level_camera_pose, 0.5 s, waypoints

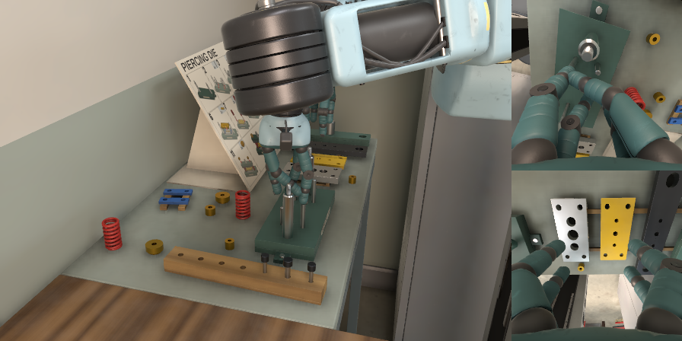R 135 338 1029, 0 100 0, 29 0 96, 69, tips 19 -43 131, 19 43 131, -19 43 131, -19 -43 131. L 46 362 752, 0 100 0, -100 0 4, 0, tips 19 -23 123, 19 -33 139, -19 -10 139, -19 10 140. Base. Camera 1273, 0 40 92, 100 1 0
R534584507500600500529500596069t500500500i500500500m500500500r500500500 L511590438500600500400500504000t500500500i500500500m500500500r500500500 B500500500

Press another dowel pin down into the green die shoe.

R534584507500600500529500596070t500500499r500499500 L512592438500600500400500504000t500495495i500520498r500501499
